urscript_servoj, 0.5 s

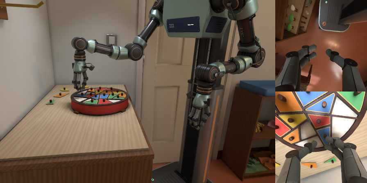R joints 30 3 73 2 -103 -45, 573 -261 106, 0 -1 -100, 71 70 0, 20, tips 0 -19 145, 12 20 146, -12 17 146. L joints -45 -2 130 -1 -85 1, 179 232 18, 0 0 -100, -100 -4 0, 25, tips 0 21 145, 12 -20 147, -12 -20 147. Torso joints 849. Base. Camera 791 722 382, -49 -83 -29, -87 50 3
servoj([0.5255, 0.0509, 1.2793, 0.0403, -1.7991, -0.7907]) # right
rq_move(214) # right
set_thumb([0.000, -0.019, 0.145]) # right
set_index([0.012, 0.020, 0.146]) # right
set_middle([-0.012, 0.017, 0.146]) # right
servoj([-0.7823, -0.0397, 2.2651, -0.0261, -1.4814, 0.0098]) # left
rq_move(205) # left
set_thumb([0.000, 0.021, 0.145]) # left
set_index([0.012, -0.020, 0.147]) # left
set_middle([-0.012, -0.020, 0.147]) # left
set_torso([0.849])
set_base([0.000, 0.000, 0.0000])

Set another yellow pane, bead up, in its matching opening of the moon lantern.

servoj([0.4496, 0.3650, 1.3621, 0.3364, -1.8238, -0.6463]) # right
rq_move(204) # right
set_thumb([0.000, -0.021, 0.145]) # right
set_index([0.012, 0.021, 0.146]) # right
set_middle([-0.012, 0.021, 0.147]) # right
servoj([-0.7822, -0.0387, 2.2650, -0.0253, -1.4813, 0.0104]) # left
set_middle([-0.012, -0.021, 0.147]) # left
